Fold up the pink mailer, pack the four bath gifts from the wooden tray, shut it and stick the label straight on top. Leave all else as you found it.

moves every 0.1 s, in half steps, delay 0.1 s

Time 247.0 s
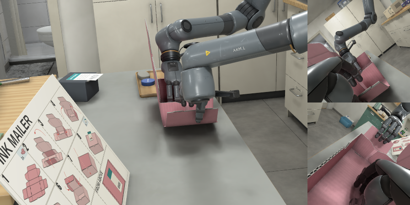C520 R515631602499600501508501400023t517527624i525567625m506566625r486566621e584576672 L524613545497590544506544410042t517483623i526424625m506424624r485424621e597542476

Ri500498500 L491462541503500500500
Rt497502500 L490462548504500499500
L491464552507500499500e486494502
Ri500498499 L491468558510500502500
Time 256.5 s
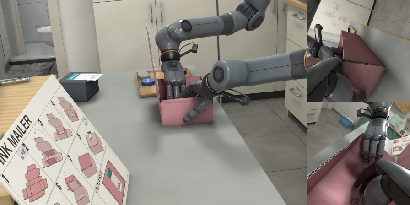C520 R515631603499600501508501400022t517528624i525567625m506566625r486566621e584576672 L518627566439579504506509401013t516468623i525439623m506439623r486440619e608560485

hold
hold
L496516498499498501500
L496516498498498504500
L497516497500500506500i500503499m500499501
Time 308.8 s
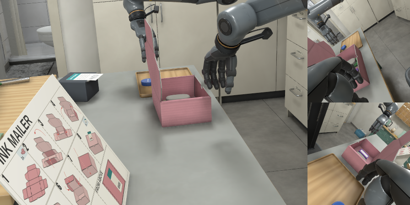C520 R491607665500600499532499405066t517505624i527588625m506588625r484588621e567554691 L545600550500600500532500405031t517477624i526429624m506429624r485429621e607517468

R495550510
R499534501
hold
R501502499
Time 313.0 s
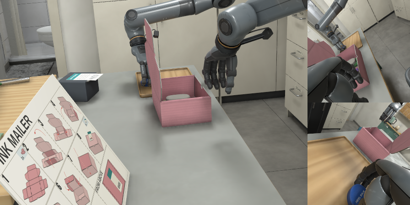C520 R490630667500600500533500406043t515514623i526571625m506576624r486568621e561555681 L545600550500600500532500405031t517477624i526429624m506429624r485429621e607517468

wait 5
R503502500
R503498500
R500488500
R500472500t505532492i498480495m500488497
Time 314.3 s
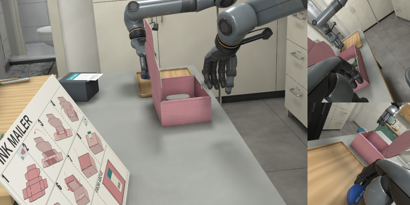C520 R490622667500600500533500406044t517513624i526572625m506576624r486567621e564555685 L545600550500600500532500405031t517477624i526429624m506429624r485429621e607517468

R536422480499502499500t503531493i498481495m500489497
R569440463500506497500t503534492i498479494m500488497
R594470448500510497500t503535491
R600496431499512499500
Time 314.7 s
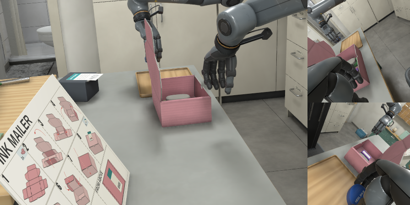C520 R498606662500600500531500405044t517514623i526572625m506576625r486567621e574557694 L545600550500600500532500405031t517477624i526429624m506429624r485429621e607517468

R574506406499512499500t504535491
R541506383499512499500
R520504372499512499500
R514504372499510499500
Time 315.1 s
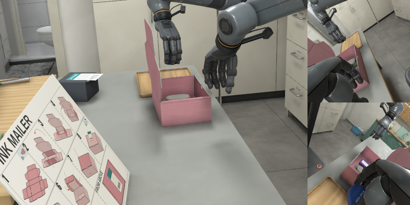C520 R514605643500600501522501402043t516514623i526572625m506576625r486567621e587565694 L545600551500600500532500405031t517477624i526429624m506429624r485429621e607517468

R514502375497508500500
R516500379497508500500
R515500385
R512500390499504501500
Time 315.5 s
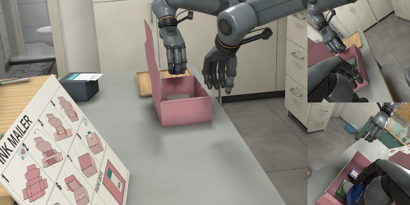C520 R517606615500600500515500401043t516514623i526572625m506576625r486567621e583570684 L545600550500600500532500405031t517477624i526429624m506429624r485429621e607517468

R511502400
R510500414
R508500432500502500500
R506500451
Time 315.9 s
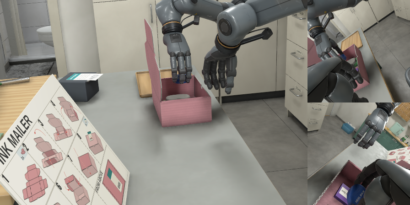C520 R519606592500600500513500401043t516514623i526572625m506576625r486567621e578573673 L545600550500600500532500405031t517477624i526429624m506429624r485429621e607517468

R502498473t504532493i498480495
R502500493t504529494i499482495m500489497
R500500500497500500500t504525495i499484496m500490497
hold
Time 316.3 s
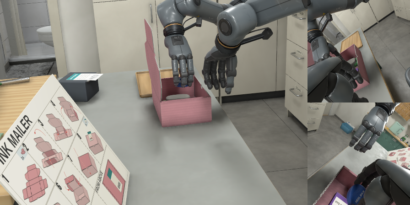C520 R520606585500600500512500401044t516514623i526572625m506576625r486567621e576573669 L545600550500600500532500405031t517477624i526429624m506429624r485429621e607517468

hold
R496518498e504506493
R492536500e506506489
R493550498
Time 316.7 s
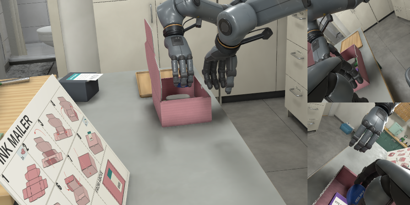C520 R519608585500600499512499401044t517513623i526572625m506576624r486567621e577573669 L545600550500600500532500405031t517477624i526429624m506429624r485429621e607517468

R496558498
R499554499t502527495i499483496m500490497
R500542500t503531493i499481495m500489497
R500530500t502529494i499482495
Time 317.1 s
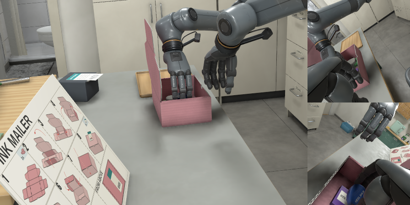C520 R518620585501600499513499401044t517513623i526572625m506576624r486567621e578575667 L545600550500600500532500405031t517477624i526429624m506429624r485429621e607517468

R500520500t502526495i499484496m500490497
R501510501
hold
hold
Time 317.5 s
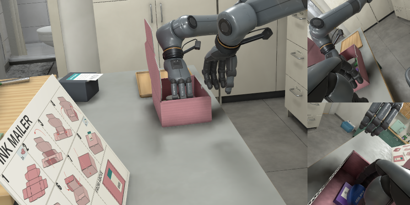C520 R518625585500600499513499401044t516513623i526572625m506576624r486567621e579575666 L545600550500600500532500405031t517477624i526429624m506429624r485429621e607517468

hold
Rt502513499i499492499m500495499 L493488507499494501500
Rt501500500i500499500m500499500 L485476516497490503500e501518501
Rt500499500i500501500m500501500r500501500 L485470522496490501500e517566506
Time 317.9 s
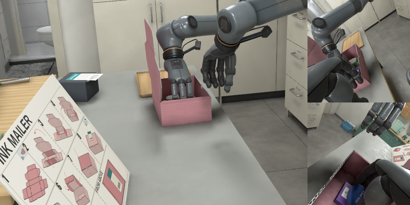C520 R518625585500600499513499401045t516513624i526572625m506576624r486567621e579575666 L544598551499600499534499406031t517477624i526429624m506429624r485429621e607517468

R500498500t500499500i500502500m500502500r500502500 L485470525497490503500e539630524
R500496500t500499500i500502500m500503500r500503500 L482472519497488503500e555676553
R500488500t500498500i500503500m500503500r500504500 L481472512494486503500e551686587
R500482500t500495500i501511500m500508500r499511500 L483472511494486503500e532666610
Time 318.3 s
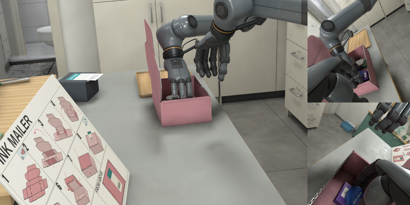C520 R518624585500600499513499401049t517510624i526574625m506579625r485569621e579575666 L540592556498600497542498409031t517477624i526429624m506429624r485429621e614542473

R499480501t500498500m500505500r499515500 L482472516496488501500e510630614
R500470503i501507499r499512500 L478466523494486503500e485602618
R500448500t500502500 L469450531491480503500e452572604
R498428507501496501500 L466438540490476504500e424536568
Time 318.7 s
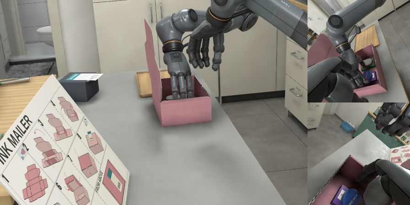C520 R518618585500600499512499401060t516508624i527584625m506584625r484584621e578575667 L535585559497600494553496415031t517477624i526429624m506429624r485429621e618572498

R495418524498490504500 L462434541491476505500
R488424549496482507500 L460434542491474505500
R483440576495470510500 L460436542491472505500
R478452594494464511500 L460442542494472505500
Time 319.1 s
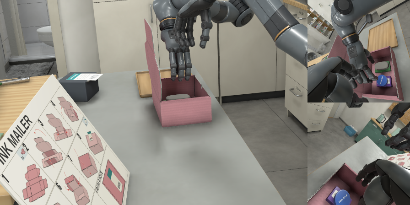C520 R516601593496600497523498403058t517509624i527584624m506584625r484585621e575571672 L527571567496599486569493428031t517477624i526429624m506429624r485429621e599576509

R475458600492462512500 L457452542498470504500
R475458600492462512500e496472542 L458460540500466503500
R477458598492462512500e494472538 L459470535503466503500
R477460598492462512500 L462478533506466503500
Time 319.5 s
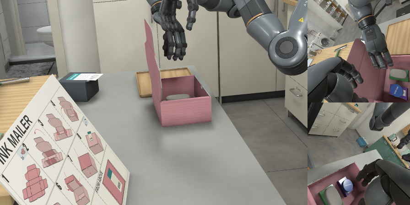C520 R511591614488599489550496413058t517509624i527584624m506584625r484585621e574565683 L518561576498599484585493447031t517477624i526429624m506429624r485429621e581572518

R475460600494462514500e487456545 L463484534506466503500
R473460594494460514500e480434557 L463488534508466503500
R472464584492458512500e473418556 L464492531508468503500
R471474565491456508500e465420536 L465492530508468503500
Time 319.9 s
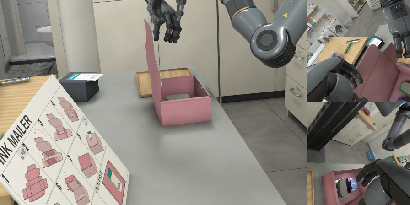C520 R505582635482596479573499432058t517509624i527584624m506584625r484585621e571555694 L509557584500599490596497471031t517477624i526429624m506429624r485429621e572569527

R466484537490452507500e454432507 L465492530508466503500e468478522
R464494511491450505500e444446484 L464492528508466503500e463470510
R463500496491450505500e440452468 L464492526508468503500e463468510
R464504490491450505500e442454458 L468494524508472503500e467468509
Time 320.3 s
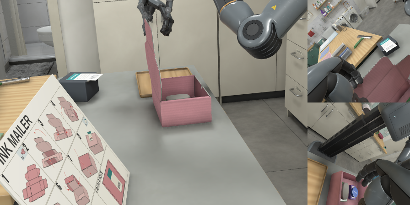C520 R498579641488593466593498464058t517509624i527584624m506584625r484585621e562540696 L501556591501600496600499496031t517477624i526429624m506429624r485429621e565564533

R465504489493450504500e444454451 L474494525507476502500e472470505
R473502492494462503500e456464456 L482494516504482502500e479476503
R487500495497482503500e481484480 L493498507e490488501
Re496498496
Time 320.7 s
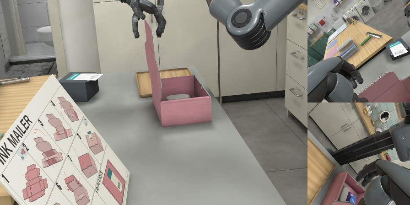C520 R492580639499591458600499495058t517509624i527584624m506584625r484585621e550531686 L496555595500600500599500513031t517477624i526429624m506429624r485429621e559558534

hold
R503500500500500500500
hold
L499500499
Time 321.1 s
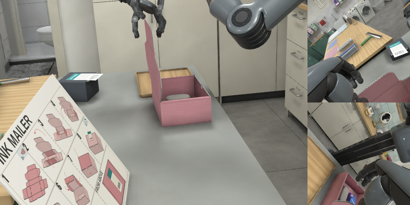C520 R492580639499591458600500496058t517509624i527584624m506584625r484585621e549530686 L496555595500600500599500512031t517477624i526429624m506429624r485429621e559558534

R499502499
hold
R500500500
hold
hold
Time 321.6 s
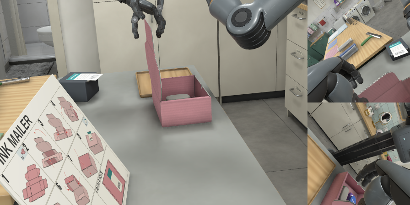C520 R492580639499591458600499496058t517509624i527584624m506584625r484585621e549531686 L496555595500600500599500512031t517477624i526429624m506429624r485429621e559558534

R500512494t500505500i499494500m500495500r500495500e497494500 L497512500t500495500i500504500m500505500r500505500
R500526489t500511500i499489500m500489500r501490500e494490497 L496526498501500499500
R498530486t500512500i499488500m500488500r501488500e495498491 L494532497i500504500m500505500r500505500
R498530486t500511500i499488500m500488500r501488499 L494532497500500497500t500499500i500499500m500500499
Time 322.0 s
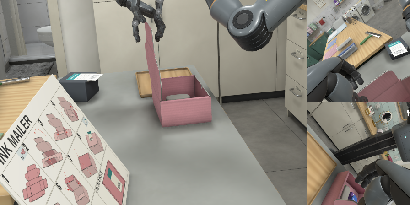C520 R492584638499591458600499496044t517516624i526577624m506577625r485578622e549530685 L495558595501600500599499512023t517473624i525432624m506433624r486433621e559559534

R499530487t500509500i500496500m500495500r501494499 L494530497t501494499i500503500m500501500
R500532489t500502500i500496500m500495500r500495500 L493530498500500497500t500499500i500501500
R500530489t500503500i500498500m500498500 L496530498t500497499
R499528487t501505499i500496500m500497500r500498500 L496528498t500502500i500501500
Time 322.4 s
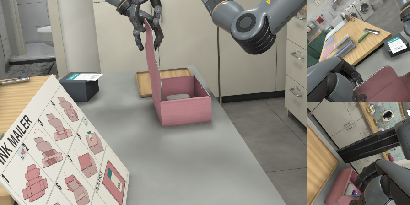C520 R491591635499591458600499496027t517524624i526569624m506568625r485569621e548532682 L494565594503600500599497512019t517469623i525434624m506434624r486435621e561561532

R499516493t500502500i500499500m500499500 L496516498t500502500
Rt500505499i500498500m500498500
Rt500499500i500501500m500501500
Rm500501500
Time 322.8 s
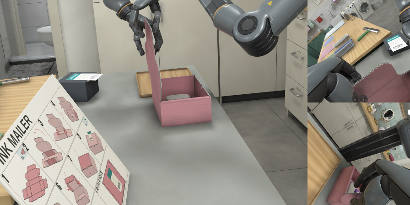C520 R491594633499591458600499496021t517528623i525566624m506566625r486567621e547534680 L493568594503600500599497512020t517471623i525435624m506435624r486435621e562562532

Ri500501500m500501500
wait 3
R501498499
hold
hold
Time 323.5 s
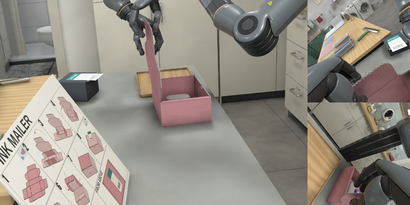C520 R491593633499591458600500496024t517527623i525567624m506567625r486567621e548534681 L493568594503600500599497512020t517471623i525435624m506435624r486435621e562562532

hold
Rt500504500i500496500m500495500r500495500 Lt500496500i500504500m500505500r500505500
hold
Rt500504500i500496500m500495500 Li500504500m500505500r500505500
Rt500504500i500495500m500494500r500495500 Lt500496500i500504500m500505500r500505500
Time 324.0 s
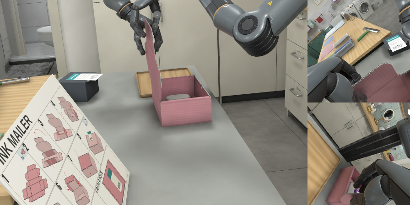C520 R491593633499591458600500496017t517530623i525564625m506563625r486563621e548534681 L493568594503600500599497512013t517468623i525438624m506439624r486439621e562562532

Rm500495500r500495500 Li500504500m500505500r500505500
Rt500503500i500495500m500494500r500495500 Lt500497500i500504500m500505500r500505500
Rt500504500i500495500m500494500r500495500 Lt500496500i500505500m500505500r500506500
Ri500495500m500494500r500495500 Li500504500m500505500
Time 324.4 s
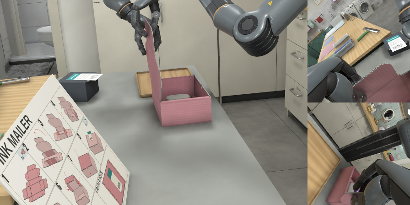C520 R491593633499591458600500496008t517533623i525559625m506557625r486558621e548534681 L493568594503600500599497512005t517465623i524443625m506445625r487445621e562562532

R500500500t500504500i500495500r500495500 Lt500501500i500505500
Rt500499500i500495500m500499499r500499500 Lt500495498i500503499m500502499r500502499
Rt501511496i500495497m500496497r500498499 Lt502482493i499508496m500504497r500504498
Rt503524491i499489495m500492496r500496498 Lt504470487i499514493m500507496r500505498
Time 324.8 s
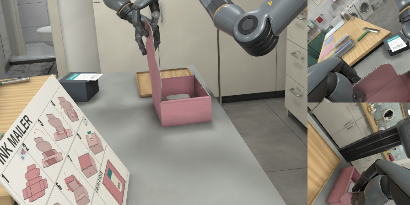C520 R491593633499591458600500496002t517534624i524553625m506553625r487555621e548534681 L493568594503600500599497512000t517464623i524447624m506447625r487448621e562562532

Rt504533485i499486492m500490495r500495498 Lt504469485i499515492m500508495
Rt504530486m500490495 Lm500509495
Ri499484492m500488494r500495498 Li499516492r500505498
Lr500506497
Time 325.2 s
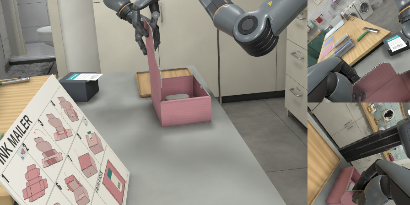C520 R491593633499591458600500496000t517539623i524552623m506553625r487554621e548534681 L493568594503600500599497512000t517461622i524448624m506447624r487448621e562562532

hold
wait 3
L503498500
hold
hold
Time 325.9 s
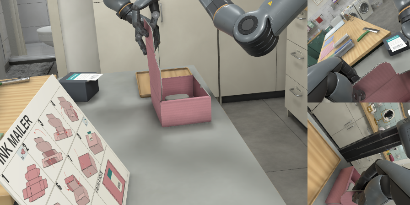C520 R491593633499591458600500496000t517539623i524552623m506553625r487554621e548534680 L494568594503600500599497512000t517461622i524448624m506448624r487448621e563562532

hold
L514498503498498521500
L528500504496498542500
L535502503494500549500
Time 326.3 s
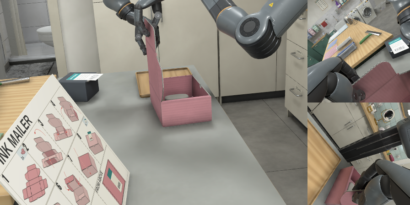C520 R491593633499591458600499496000t517538623i524551623m506553625r487554621e548534681 L495568595492600499599508513000t517461622i524447624m506448624r487448621e564563530

L535504503493500551500
Rt505529486i499486493r500494497 L531508504494500552500e527506456
L527512505495500551500
L524514505494500549500
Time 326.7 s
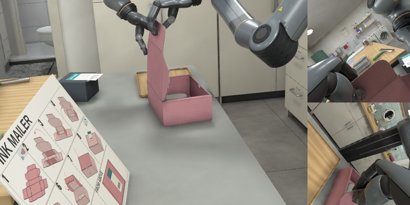C520 R491593633499591458600500496000t516539623i524551623m506553625r487555621e548534681 L501569595454589494588546511000t517460622i524446624m506447624r487448621e571566521

L523518504493500551500t505473487m500510495r500505498
L521522502493502551500
L520526501494500549500e505498485
L514528500495500551500i498519490
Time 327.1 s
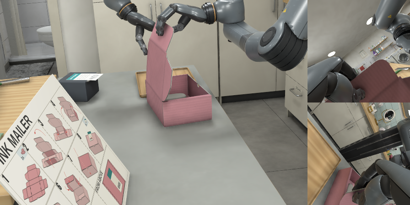C520 R492594633499591458600500496000t516539623i524551623m506553625r487556621e548533680 L505570596424564490564577508000t517459622i524445624m506447624r487448621e575567515

L510532499495500551500
L507534499494500549500
L506536497494500549500
L503536497495500551500t504475488i498520491m500512494
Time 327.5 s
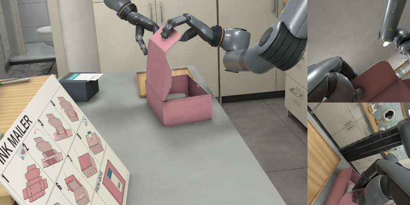C520 R492594633498591458600500496000t516539623i524551623m506553625r487556621e548534680 L507574596405530488530595503000t517459622i524445624m506446625r487447621e574567516

L500536497495500551500
L497534497494500549500e497512544
L494532497494500549500e508520550
Rt506528486 L494528497497502544500e517522553
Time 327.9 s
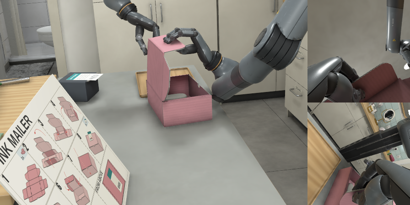C520 R491594633499591458600500496000t516539623i524551623m506553625r487556621e548534680 L508579597401490487491600498000t517460622i524446624m506447625r487447621e573569524

L494524497497502535500e517518550
L496514498498500518500e515512530
L497506497500500500500i499517491r501508496e517512503
R493506501 L493502504500500500500 B500500500
